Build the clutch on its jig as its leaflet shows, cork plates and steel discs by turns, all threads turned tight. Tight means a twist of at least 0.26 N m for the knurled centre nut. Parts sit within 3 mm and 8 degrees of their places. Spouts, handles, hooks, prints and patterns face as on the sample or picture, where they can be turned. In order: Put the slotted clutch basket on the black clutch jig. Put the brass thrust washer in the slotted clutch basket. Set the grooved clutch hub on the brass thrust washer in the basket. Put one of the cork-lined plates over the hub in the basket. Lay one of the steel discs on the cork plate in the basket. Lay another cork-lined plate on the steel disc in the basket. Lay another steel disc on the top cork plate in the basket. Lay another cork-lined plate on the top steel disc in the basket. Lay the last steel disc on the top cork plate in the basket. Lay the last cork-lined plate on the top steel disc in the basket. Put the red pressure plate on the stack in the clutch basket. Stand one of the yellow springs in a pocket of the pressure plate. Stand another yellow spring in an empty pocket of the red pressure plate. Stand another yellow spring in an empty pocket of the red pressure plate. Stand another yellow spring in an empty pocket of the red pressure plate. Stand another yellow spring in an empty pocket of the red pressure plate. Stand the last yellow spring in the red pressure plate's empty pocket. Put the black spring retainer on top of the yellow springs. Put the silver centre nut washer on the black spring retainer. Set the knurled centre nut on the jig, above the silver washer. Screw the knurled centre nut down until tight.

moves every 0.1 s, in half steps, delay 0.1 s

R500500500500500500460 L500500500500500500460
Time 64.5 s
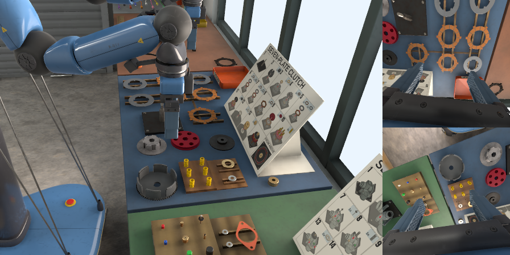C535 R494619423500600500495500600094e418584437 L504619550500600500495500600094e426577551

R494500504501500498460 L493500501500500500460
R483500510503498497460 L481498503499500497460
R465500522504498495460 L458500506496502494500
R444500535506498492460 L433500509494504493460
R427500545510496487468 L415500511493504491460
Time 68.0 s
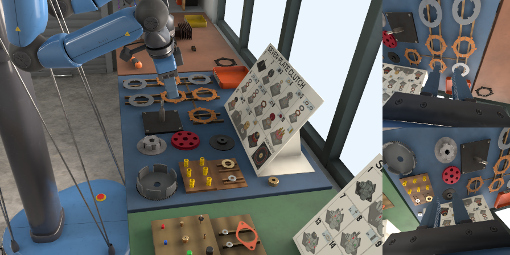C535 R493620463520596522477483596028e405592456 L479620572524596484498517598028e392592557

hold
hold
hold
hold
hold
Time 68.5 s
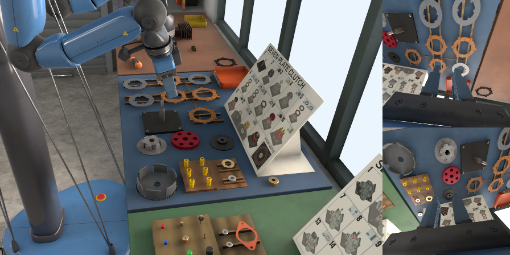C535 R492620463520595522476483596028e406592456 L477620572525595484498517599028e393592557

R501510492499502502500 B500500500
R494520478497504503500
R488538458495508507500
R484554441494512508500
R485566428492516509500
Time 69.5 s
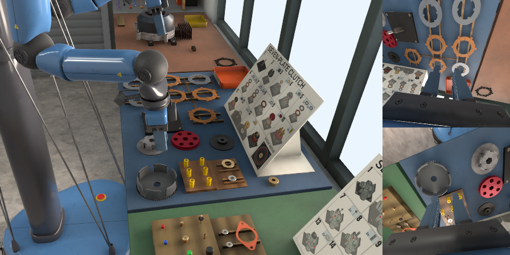C535 R487647435508599509498492600028e407592459 L478620572525596484498517598028e393592557

R483568428489516511500
R486560435492514509500
R492542453493510506500
R495526472494506504500
R497510486
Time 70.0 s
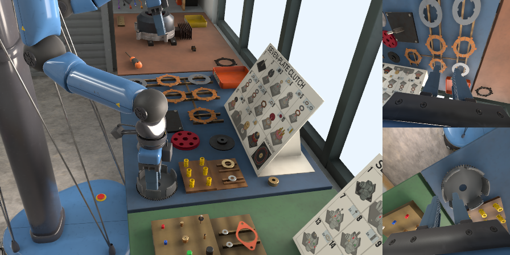C535 R483663418501600501511499599028e414593458 L478620572525596484498517599028e393592557

hold
hold
R499500502
R499502502
R499508502
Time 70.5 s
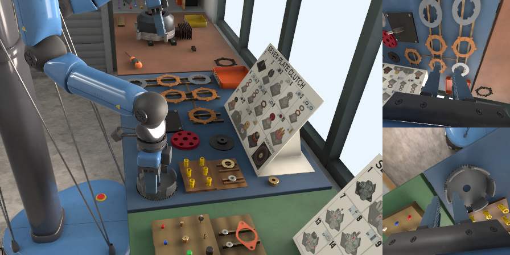C535 R483664417500600500511500599028e415593458 L478620572525596484498517598028e393592557

R501518503
R501526503
R500530500
R498528499
R500520500
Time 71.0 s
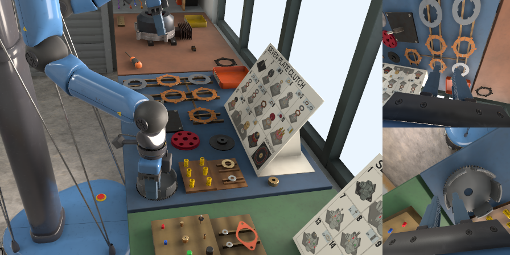C535 R483670418500600500511500599028e415593457 L478620572525596484498517598028e393592557

R500510500
hold
hold
hold
R500500500499500502472
hold
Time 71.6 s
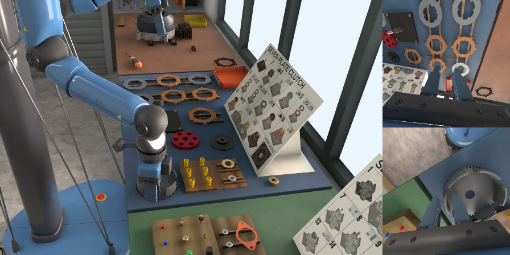C535 R483672418500600500511500599028e416593457 L478620572525596484498517598028e393592557

hold
hold
hold
hold
R499492502
R499482502
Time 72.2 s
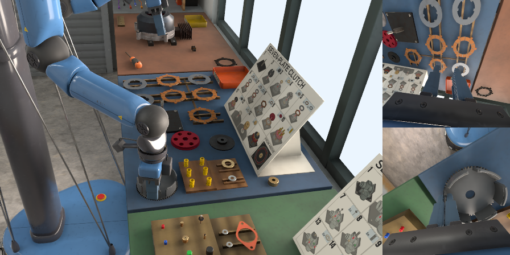C535 R483672418500600500511500599006e416593457 L478620572525596484498517599028e393592557

R501466513
R499448532503502499500
R497442553503504499500
R497442573502506501500
R495450587502508501500
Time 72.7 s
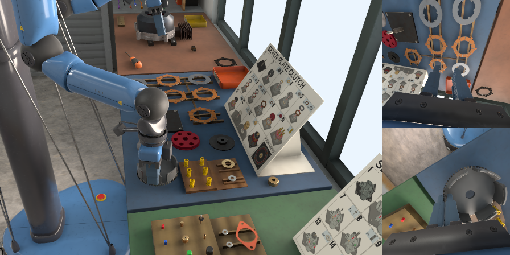C535 R482662424500600500513500599005e411592459 L478620572525596484498517599028e393592557

R496460596503508499500
R497470599503506499500
R497474599502506501500
R495474598502508501500
R497474599503508499500
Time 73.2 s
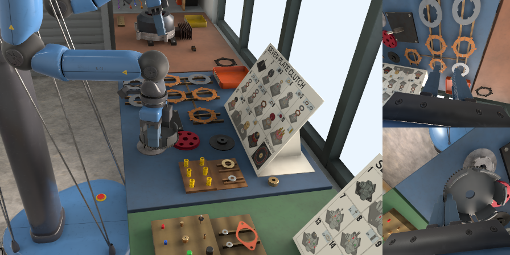C535 R481651453499600499520501598005e401591454 L478620572525596484498517599028e393592557

R497474599503506499500
R496474601503506499500
R498476601503508499500
R498478601504508500500
R498488592504508502500
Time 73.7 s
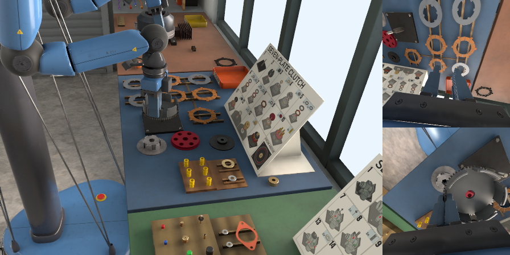C535 R479646477500600498526501596005e405591449 L478620572525596484498517599028e393592557

R499500578502508501500
R500508556503506499500
R500514530
R499514513503502499500
hold
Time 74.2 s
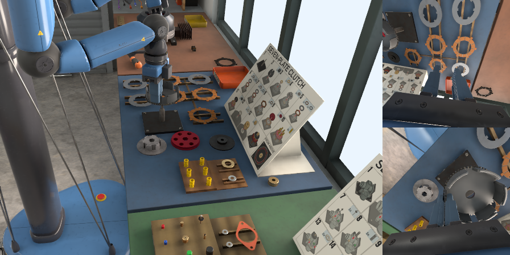C535 R479647495500600499532501595005e413592450 L478620572525596484498517598028e393592557

hold
R502498501
hold
R500504500503500499500
R500516500504500502500
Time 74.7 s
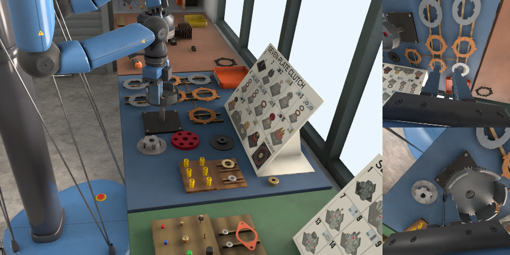C535 R479648496500600499532501595005e413592450 L478620572525596484498517599028e393592557

R498532499
R498542499
R500544500
R499540502503500499500
R499540502
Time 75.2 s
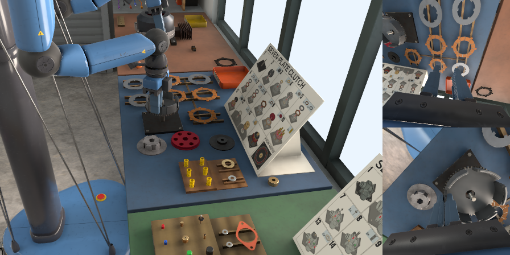C535 R479657495499600500532500595005e413592450 L478620572525596484498517599028e393592557

R500546500
R500542500
R500530500
R499516502
hold
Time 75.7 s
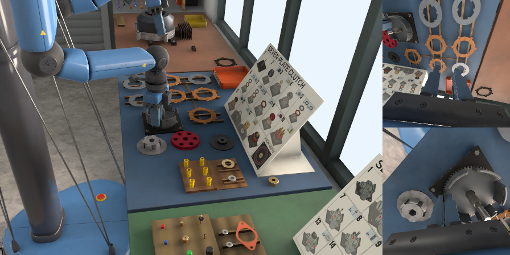C535 R478669495499600501532500595005e415593451 L478620572525596484498517598028e393592557

hold
R500498500
hold
R500500500500500500540
R500500500500500500540
R500500500500500500540
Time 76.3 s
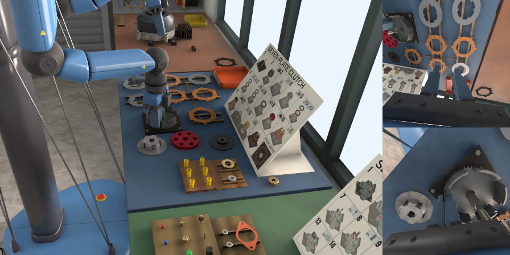C535 R478670495500600501532500595005e415593451 L478620572525596484498517598028e393592557

R500500500502502501540
R500500500502502501539
hold
hold
hold
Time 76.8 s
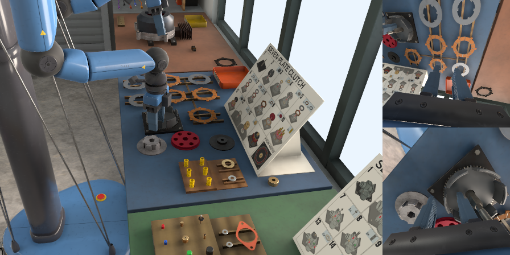C535 R479670496499600501533499594047e415593451 L478620572525596484498517598028e393592557

R500494500
R501484498
R509470493
R522454485
R539454471
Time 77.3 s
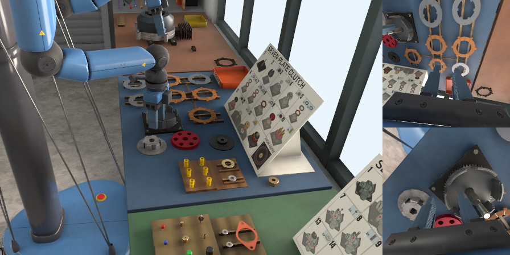C535 R479666495499600501533499594047e414593451 L478620572525596484498517598028e393592557

R558468455
R572484444
R578498440
R579510438
R580516439
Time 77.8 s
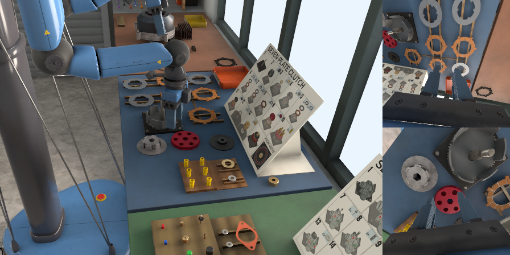C535 R498660481499600502533499594047e424593456 L478620572525596484498517598028e393592557

R580518439
R579518438496498498500
R579518438
R578516440498500499500
R574516443
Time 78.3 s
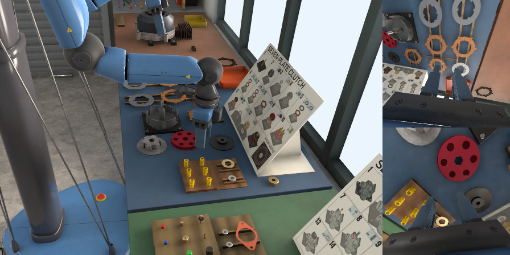C535 R518664466499600500532500595047e441590457 L478620572525596484498517598028e393592557

R567514450
R551510461
R533506473
R517502486
hold
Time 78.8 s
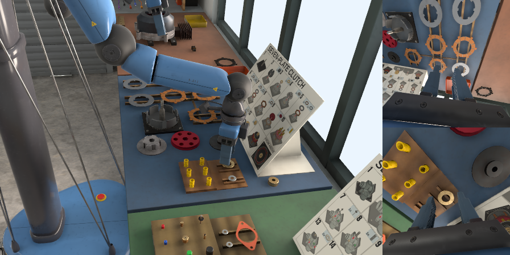C535 R534668453499600500533500595047e459584454 L478620572525596484498517599028e393592557

hold
hold
hold
R500510500
R499522502
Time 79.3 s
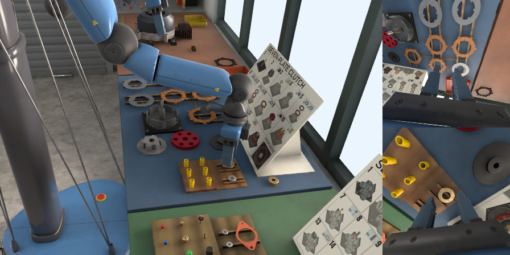C535 R535668453500600500532500595047e460584454 L478620572525596484498517598028e393592557

R499524502
R500522500
R500514500
hold
hold
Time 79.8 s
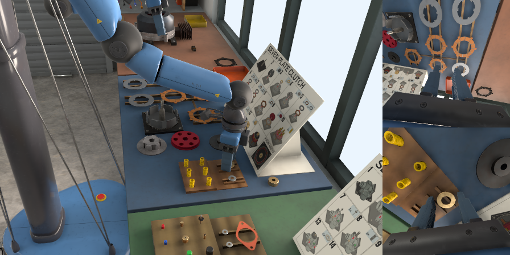C535 R535673453499600500533500595047e462582454 L478620572525596484498517598028e393592557

hold
R500502500500500500460
R500502500500500500460
R500502500500500500460
hold
R501502503503500499463
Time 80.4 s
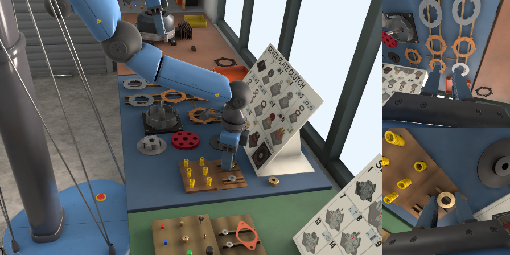C535 R535673453500600499533501594036e462582454 L478620572525596484498517599028e393592557

hold
R496498505
R492490509
R480480522
R463470541
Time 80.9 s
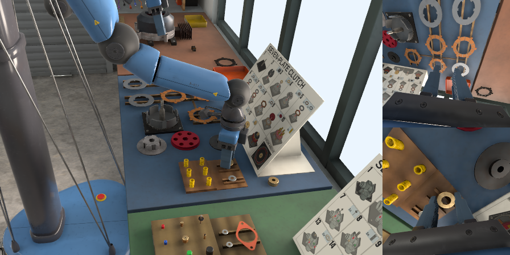C535 R533671455500600500533500594036e458584455 L478620572525596484498517599028e393592557

R446466555
R438464565
R433466571
R432468573
R432470573
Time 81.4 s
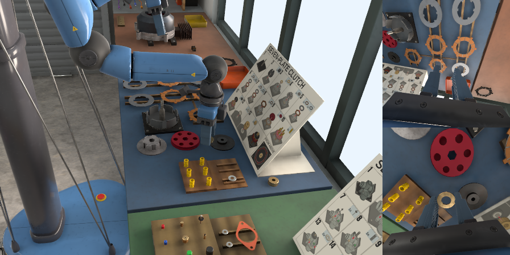C535 R516662473501600500533500594036e438591458 L478620572525596484498517598028e393592557

R432470573
R432470573
R432470573
R432470573
R431472575
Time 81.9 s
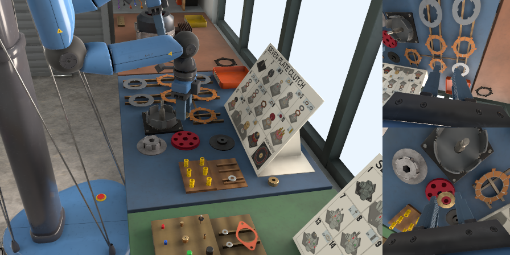C535 R499654491501600500533500594036e427592458 L478620572525596484498517599028e393592557

R435478570
R444484561
R457496545
R475506528
R487508514
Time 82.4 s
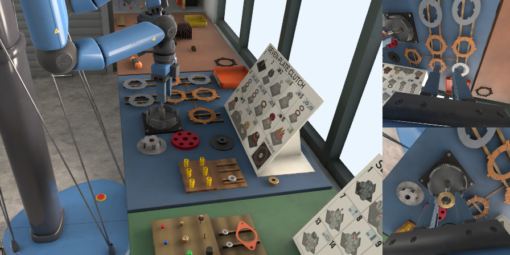C535 R484650506500600500533500594036e421593456 L478620572525596484498517598028e393592557

R496504505
R500502500
hold
hold
R500510500
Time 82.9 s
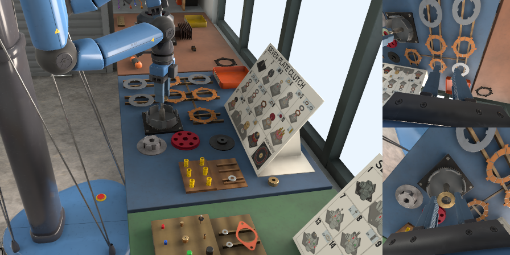C535 R483651507500600500533500594036e421593456 L478620572525596484498517598028e393592557

R500524500
R500538500
R500546500
R500544500
R500538500
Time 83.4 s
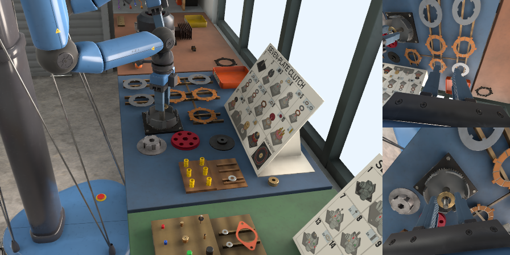C535 R483660507500600500533500594036e422593456 L478620572525596484498517598028e393592557

R498540499
R500544500
R500536500
R500524500
R500512500
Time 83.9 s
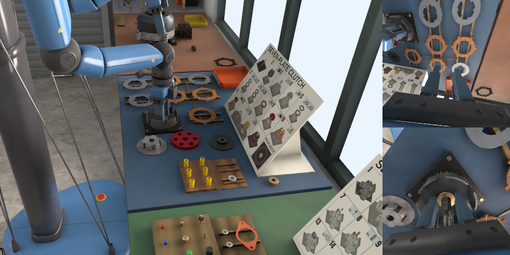C535 R483671507500600500533500594036e423593457 L478620572525596484498517598028e393592557

hold
hold
R500500500499500502530
hold
hold
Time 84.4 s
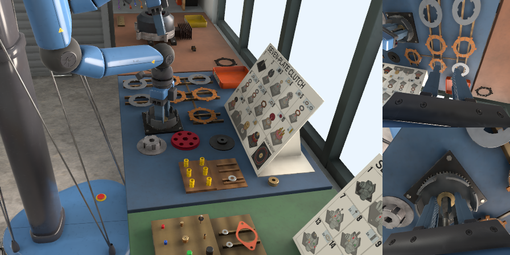C535 R483672507500600500533500594036e423593458 L478620572525596484498517598028e393592557

hold
hold
hold
hold
hold
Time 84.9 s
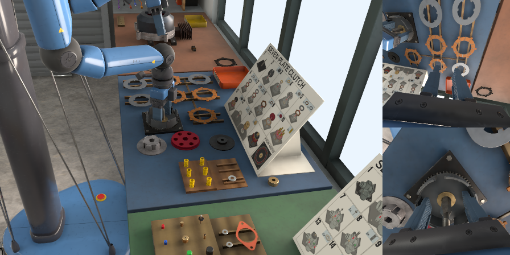C535 R483672507500600500533500594066e424593458 L478620572525596484498517599028e393592557

R500494500
R500484500
R498466499
R499444497
R498428490
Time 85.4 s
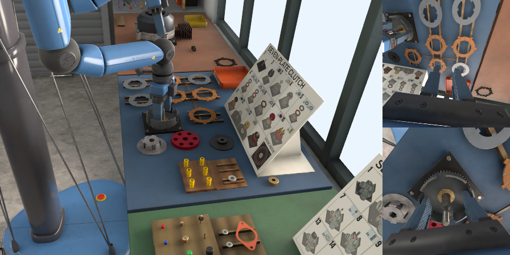C535 R483666507500600500533500594066e423593457 L478620572525596484498517598028e393592557

R495418481
R493428466500498500500
R491448450500496500500
R489478434500494500500
R486506420500492500500
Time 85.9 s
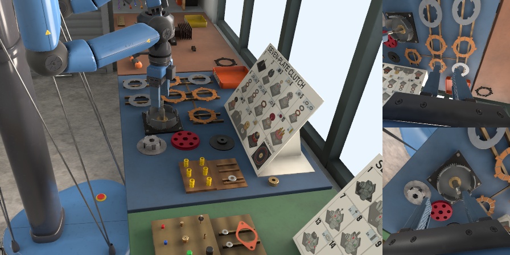C535 R481648496500600501530499595066e414593451 L478620572525596484498517598028e393592557

R484528415498492499500
R483544417498492499500
R484556430500492500500
R490562448500494500500
R494554467498494499500
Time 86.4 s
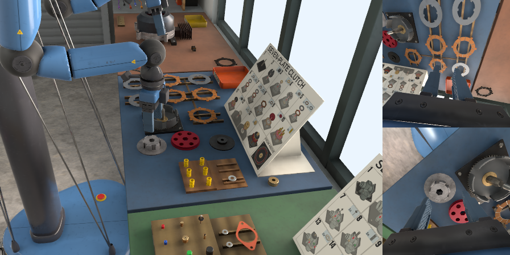C535 R477661476500600501523499597066e403591448 L478620572525596484498517598028e393592557

R497536486
R499520497
R500508500
hold
hold
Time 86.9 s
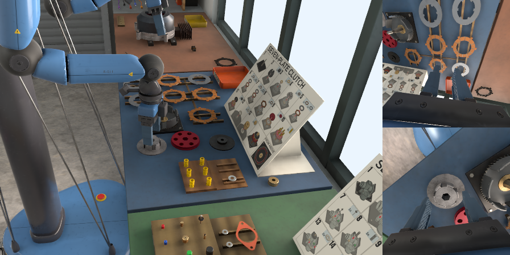C535 R477666474500600500521500598066e403591449 L478620572525596484498517598028e393592557

R500506500
R500514500
R500520500
R500526500
R500524500
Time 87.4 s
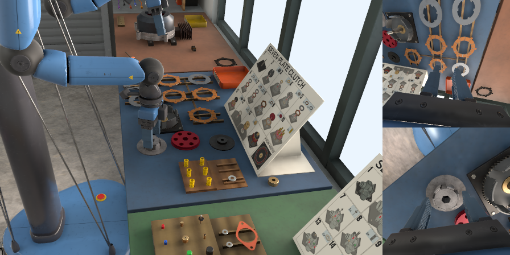C535 R477670474500600500521500598066e403591449 L478620572525596484498517598028e393592557

R500516500
R500508500
hold
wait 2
R498498499500498500460
R498500499500498500460
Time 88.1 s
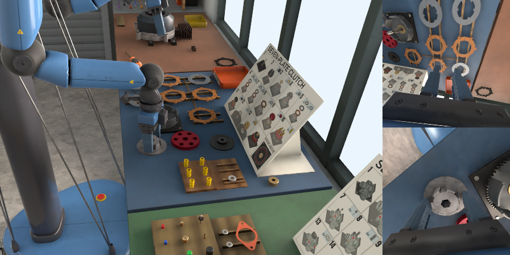C535 R477673474500600500522500598066e404591449 L478620572525596484498517598028e393592557

R500500500500500500460
hold
R500500500500500500460
R500500500500500500490
R500494500500500500490
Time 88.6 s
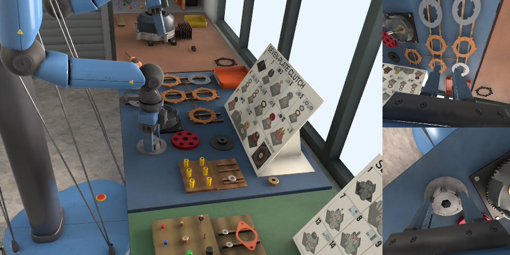C535 R477673474500600500521500598056e404591449 L478620572525596484498517598028e393592557

R500484500500500500490
R501466503
R499444506
R503426514
R504416526
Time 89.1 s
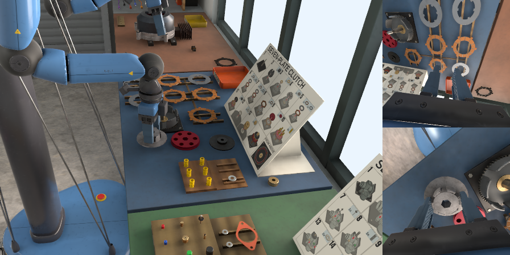C535 R477664475500600500521500598056e403591449 L478620572525596484498517598028e393592557

R508420543499502502500
R512436559499506502500
R516456574500510500500
R520478587502510501500
R517494588502510501500
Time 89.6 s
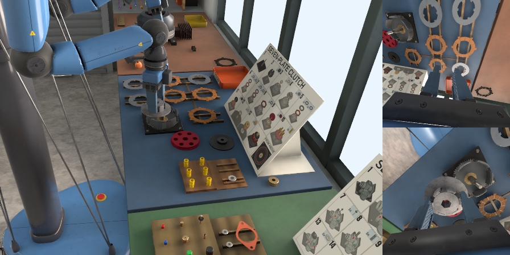C535 R480647493500600500527500596056e413592450 L478620572525596484498517599028e393592557

R514502580500508500500
R511508561500506500500
R507510535503504499500
R502508516
hold
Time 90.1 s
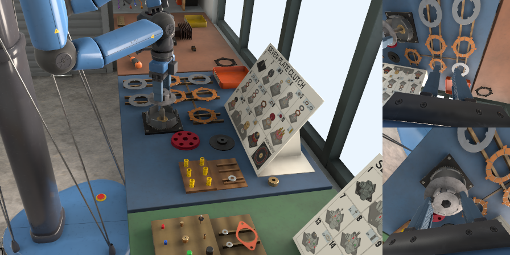C535 R483648507500600500532500595056e421593456 L478620572525596484498517598028e393592557

R500500500500502500500
hold
hold
R500510500500498500500
R500522500
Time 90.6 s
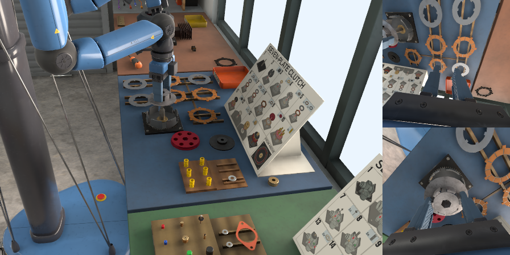C535 R483649507500600500532500595056e421593456 L478620572525596484498517598028e393592557

R500536500
R500544500
R500540500
R500534500
R500538500
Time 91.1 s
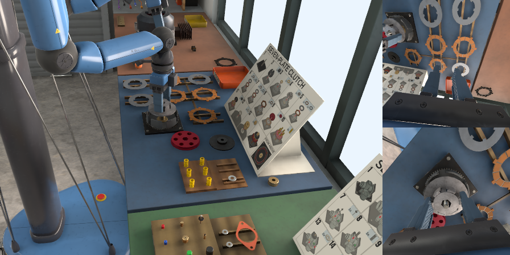C535 R483660507500600500532500595056e422593456 L478620572525596484498517599028e393592557

R500542500
R500534500
R500522500
hold
hold
